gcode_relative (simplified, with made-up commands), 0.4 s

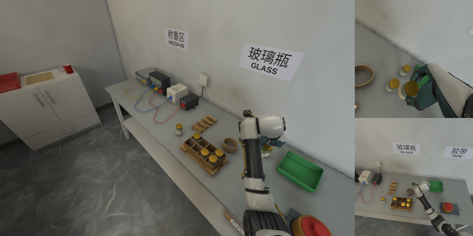R 532 -365 179, 0 0 -100, 58 -81 0, 37, tips 15 19 124, 24 71 125, 6 71 125, -10 43 56, -22 42 51. Base. Camera 84 -9 705, 76 6 -64, 7 -100 -1

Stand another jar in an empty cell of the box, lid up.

G91 G1 X3.1 Y3.6 Z-0.4 A-0.3 B0.2 C0.0 S22.5
M100 (base) 33.6 95.9 6.0
